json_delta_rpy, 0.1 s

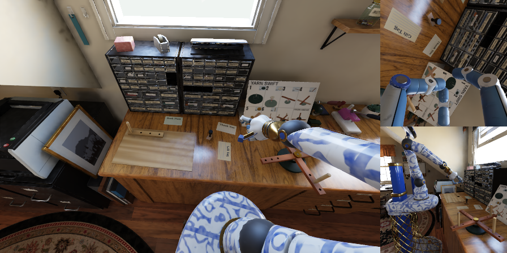R 466 37 298, 65 28 -70, 72 8 69, 21, tips 0 -5 131, 22 12 146, -22 12 146. Base. Camera 14 170 785, 61 16 -78, 26 -97 0

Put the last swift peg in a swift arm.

{"arm": {"position": {"x": 4.0, "y": 23.5, "z": 0.3}, "rotation": {"roll": 0.1, "pitch": 0.4, "yaw": 1.9}}}
